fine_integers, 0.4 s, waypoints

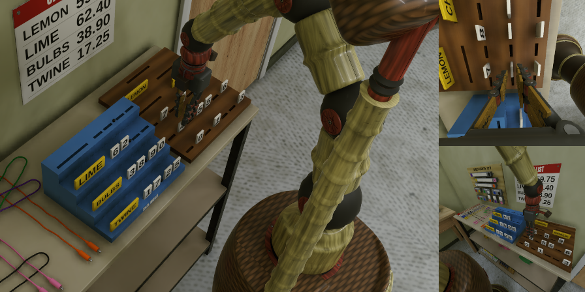R 533 -71 82, 0 1 -100, -98 -22 0, 18. Camera -227 766 1302, 39 -52 -76, -66 -73 17
53275,-7126,8208,-24493,19582,18,1800

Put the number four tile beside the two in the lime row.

53392,-7140,5255,-24548,19559,10,0
